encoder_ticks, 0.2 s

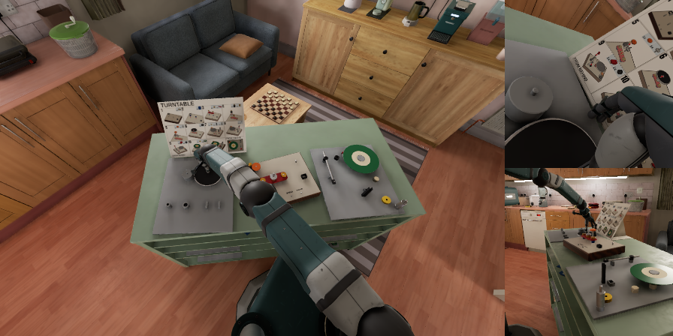R joints -67 92 31 22 -1, 347 709 33, 0 -3 -100, 38 93 -2, 80, tips 15 8 125, 21 100 124, 4 106 123. Torso joints 807. Base. Head 32 58. Camera -2 208 904, 45 28 -85, 53 -85 0
1287,3092,2397,2298,2035,80,15,8,125,21,100,124,4,106,123,807,0,0,2048,2412,2708

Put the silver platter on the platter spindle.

1287,3134,2329,2343,2035,96,15,-32,111,22,116,117,4,117,119,806,0,0,2048,2414,2708
